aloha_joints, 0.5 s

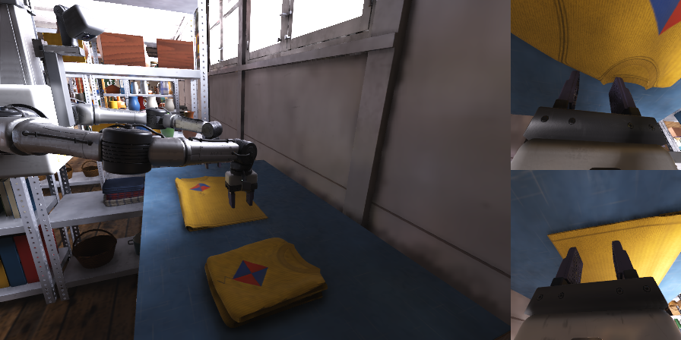R joints 88 42 -97 66 92 -82 -66, 644 -361 73, 0 0 -100, -100 0 0, 50. L joints 85 14 -91 63 87 -86 -41, 644 68 73, 0 0 -100, -100 0 0, 50. Torso joints 327. Base. Camera 399 -1081 437, 36 88 -31, 93 -37 3
[1.481, 0.243, -1.584, 1.102, 1.512, -1.498, -0.715, 0.53, 1.542, 0.739, -1.699, 1.158, 1.612, -1.427, -1.156, 0.53, 0.327, 0.000, 0.000, 0.000]

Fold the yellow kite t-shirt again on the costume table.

[1.461, 0.231, -1.587, 1.074, 1.498, -1.480, -0.729, 0.53, 1.517, 0.726, -1.698, 1.133, 1.603, -1.406, -1.166, 0.53, 0.327, 0.000, 0.000, 0.000]
